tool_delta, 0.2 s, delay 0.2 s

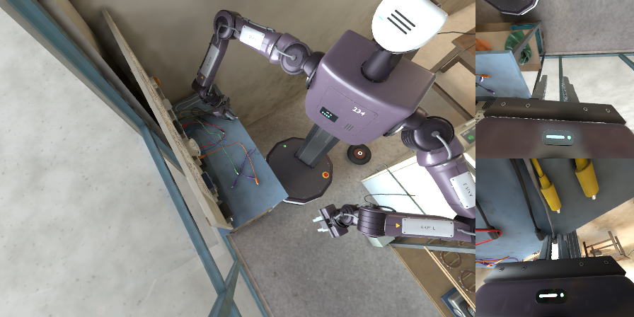R -74 1110 620, 54 82 -16, 28 0 96, 11. L 296 978 34, -27 96 -11, 38 0 -93, 30. Base. Camera 1125, -4 95 32, 100 4 0

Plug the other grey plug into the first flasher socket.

R480495451510499513490 L500500500 B500500500
